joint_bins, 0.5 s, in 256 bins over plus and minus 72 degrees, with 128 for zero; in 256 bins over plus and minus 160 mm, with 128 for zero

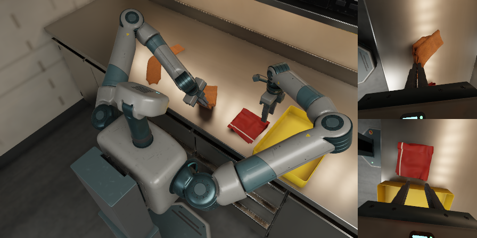R joints 111 34 -109 99 -74 81 -29, 616 -173 1033, 0 0 -100, 100 0 0, 50. L joints 120 31 -126 136 64 -62 26, 536 127 983, 45 -6 -89, 89 8 45, 4. Torso joints 696. Base. Camera -229 -490 2060, 43 47 -77, 67 -74 -7

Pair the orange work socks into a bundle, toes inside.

128 128 128 128 128 128 128 100 123 118 126 134 120 119 139 40 128 128 128 128
